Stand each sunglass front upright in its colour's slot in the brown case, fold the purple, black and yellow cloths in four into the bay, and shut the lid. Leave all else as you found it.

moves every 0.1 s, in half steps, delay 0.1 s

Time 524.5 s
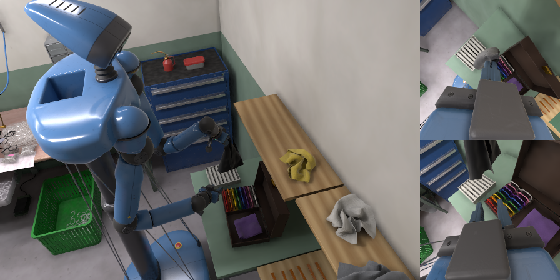C541 R478814512535551579591500459033e387763432 L493774552533586539576500434002e409767546

hold
hold
hold
hold
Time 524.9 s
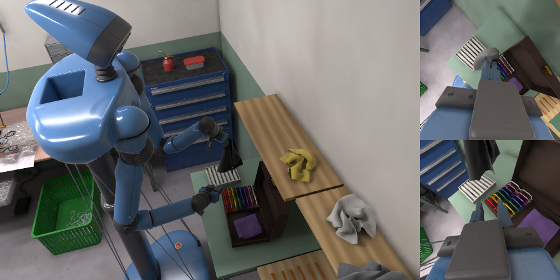C541 R478814512535551579591500459033e387763432 L493774552533586539575500434002e409767546

hold
hold
hold
hold
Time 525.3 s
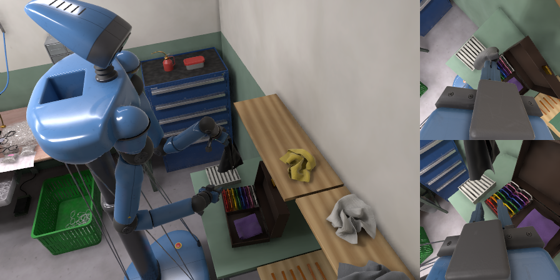C541 R478814512535551579591500459033e387763432 L493774552533586539575500434002e409767546

hold
hold
R508502508504498500500
R516506516508494498503
R520506520510492498500
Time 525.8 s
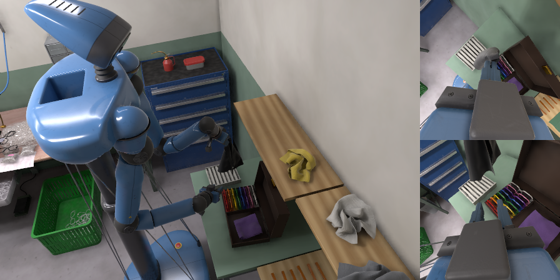C541 R479814513534548581592501461033e390764434 L493774552533586539575500434002e409767546

R522506524510490498500
R524508526512488496497
R526510528512488496500
R527510532514488498500
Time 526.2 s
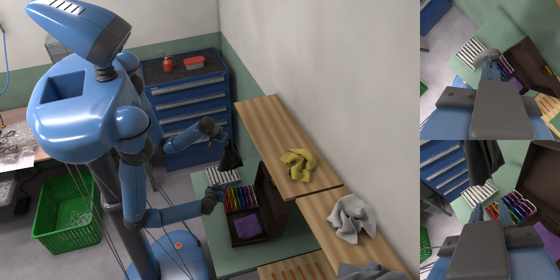C541 R484816518529541587595501468036e396766437 L493774552533586539575500434002e409767546

R527508534514486498494
R527510536514486496504
R527510538516486496500
R525510540516486496500
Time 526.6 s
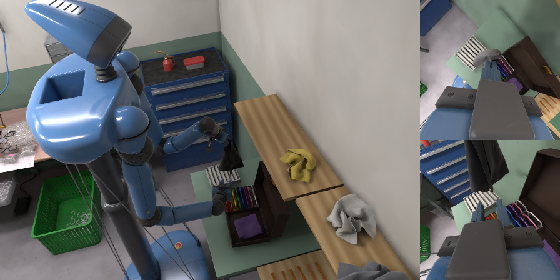C541 R491818527519528594598502480030e412769444 L493774552533586539575500434002e409767546

R523508540514486496500
R519508540512488496500
R517508540510492498503
R515508540
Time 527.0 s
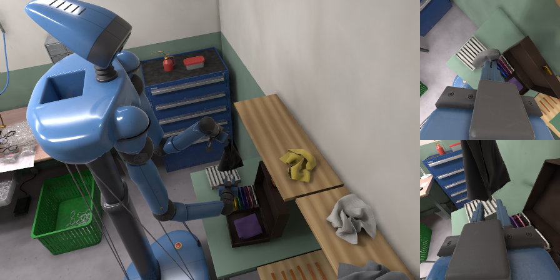C541 R495820536511518598599501488033e426769451 L493774552533586539575500434002e409767546

R515510538500498500495
R511508536
R509506532500500500494
R506506528500500500504
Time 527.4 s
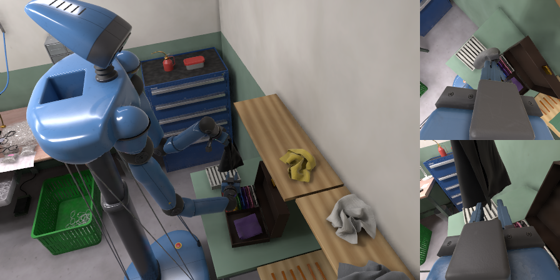C541 R498822544510518598599501489033e432768454 L493774552533586539575500434002e409767546

R502504524
R502502514
hold
hold
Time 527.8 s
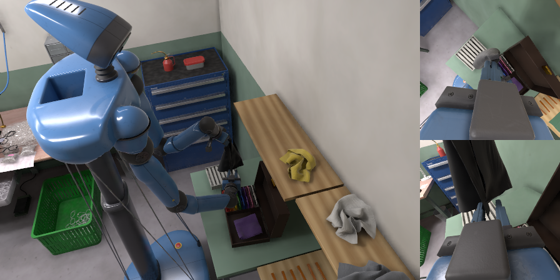C541 R499823548510518598599501489027e436767457 L493774552533586538575500434002e409767546

hold
hold
hold
hold
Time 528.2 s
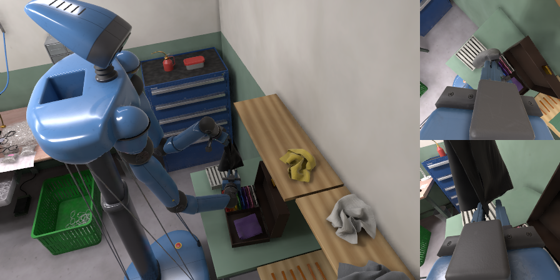C541 R499823548510518598599501489027e436767457 L493774552533586539575500434002e409767546

hold
hold
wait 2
R498500500500500500474
hold
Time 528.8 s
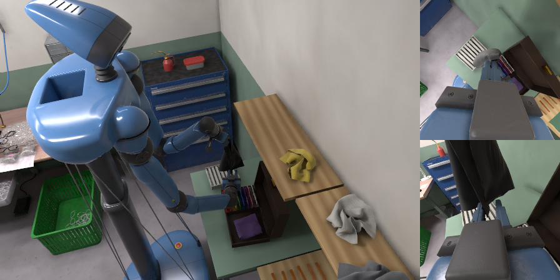C541 R499823548510518598599501489027e436767457 L493774552533586539575500434002e409767546

hold
hold
hold
hold
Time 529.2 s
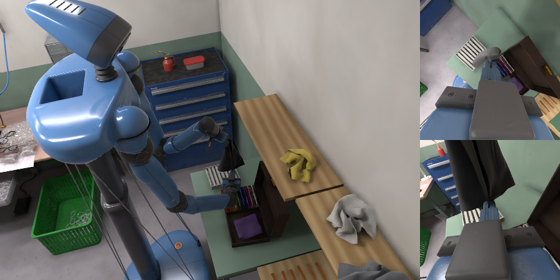C541 R499823548510518598599501489002e436767457 L493774552533586539575500434002e409767546

hold
hold
hold
hold
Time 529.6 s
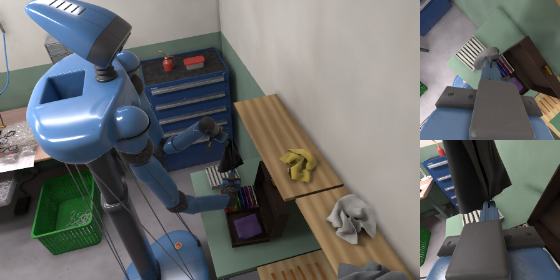C541 R499823548510518598599501489002e436767457 L493774552533586539575500434002e409767546

hold
hold
hold
hold
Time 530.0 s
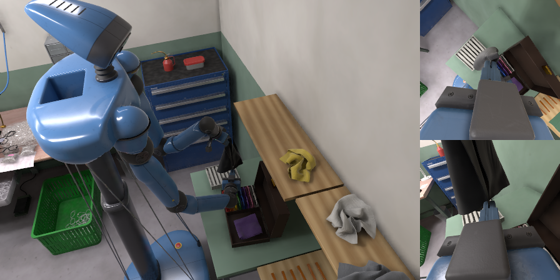C541 R499823548510518598599501489002e436767457 L493774552533586539575500434002e409767546

hold
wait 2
R498496492494498498500 L498500500496498498500
R498492484490496496500 L494500498492494496500
R496490480488496494500 L492500498490492496500
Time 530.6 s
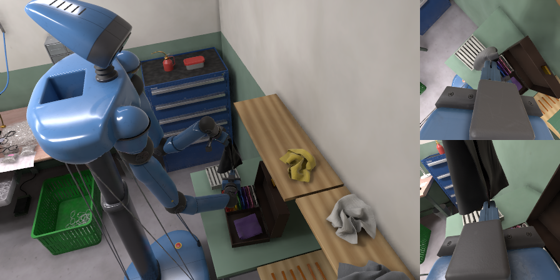C541 R498822546509522597600499491002e434767456 L492774551534587537577497436002e408768547

R494488476486496494500 L492500498490490496500
R494486472484496494500 L492500498488490496500
R494486472484494492500 L492500496486490496500
R494484472482494492500 L492502496486488496500
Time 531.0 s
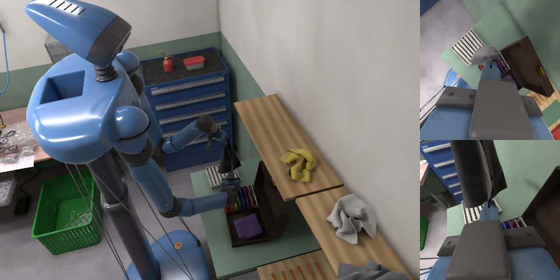C541 R497820540507533594600493495002e427769452 L490774551534589531581489442002e407768548

R491484470480494492500 L490504496486486496500
R489484468480494492500 L488504496484486496500
R489482466480494492500 L486504494484486496500
R489480464478494492500 L486504494482486496500
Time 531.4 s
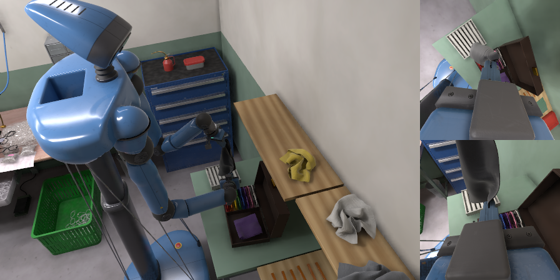C541 R495816533505547588599487501002e421769448 L488775550533591524586481453002e405768549

R489480464476494492500 L486506494482486496500
R487480462476494492500 L484508494482484498500
R487480460476494492500 L482510492482484498500
R485480460476494492500 L482510492480484498500
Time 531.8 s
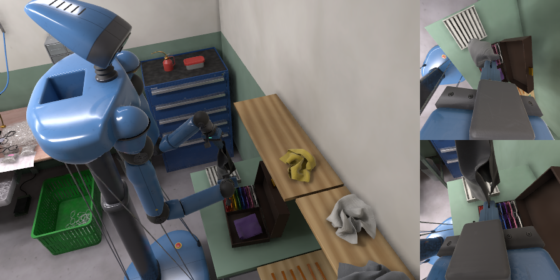C541 R492811524505562578598482508002e416769446 L485777548533593515590473467002e401769550

R485478460474496492500 L480510492480484498500
R483476460474496492500 L480512490482484498500
R483476460474496492500 L480512490482484500500
R481478460474498494500 L478514490480484500500
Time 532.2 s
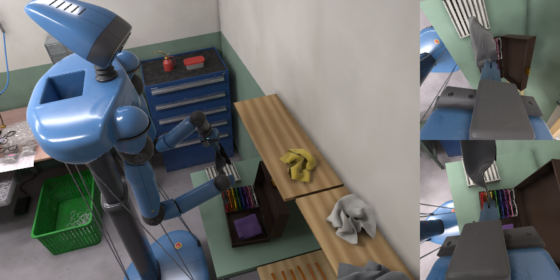C541 R489806515507576564597478514002e412769444 L480780546532594505593469483002e396769551

R481478460474498494500 L478516490480484500500
R481478462476498492500 L478516488482484502500
R481478464476500494500 L476516488482486502500
R481478466478500494500 L478518490484486502500
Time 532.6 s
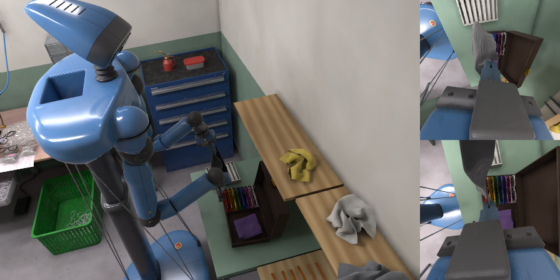C541 R485801506511587549596477519002e409769442 L475783544531595495595468498002e388769551

R481480468478500494500 L478518490484486504500
R483482468480500496500 L478518488484488504500
R483482470482500496500 L480516490486488504500
R484482472482502496500 L480516490488490504500
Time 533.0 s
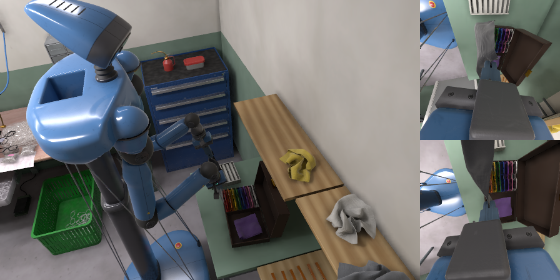C541 R481797499515592535595476522002e407768440 L470787542529595487595472511002e382769552

R484484476482502496500 L482516490488490504500
R486486478484502496500 L482514492488490504500
R488486478486502496500 L484514492490492504500
R488488480488502498500 L486512492492494502500
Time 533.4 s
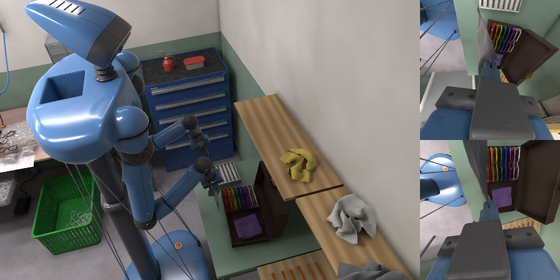C541 R478794494518595524594476523002e406768439 L467790540528594481595476519002e378768551

R490490484490502498500 L488510494492494502500
L492506498
R500498498
L500500500
